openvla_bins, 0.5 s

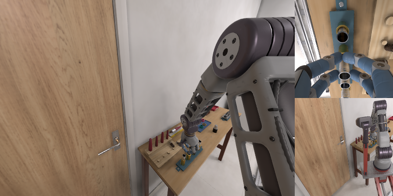R 265 331 630, 17 87 47, -60 -29 75, 0, tips 18 -8 144, 18 5 142, -18 17 146, -18 -15 146. Base. Camera 617, 0 -94 -34

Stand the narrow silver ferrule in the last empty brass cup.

126 139 130 129 128 128 0 128 128 128 128 128 128 128 128 128 128 128 128 128 128 128
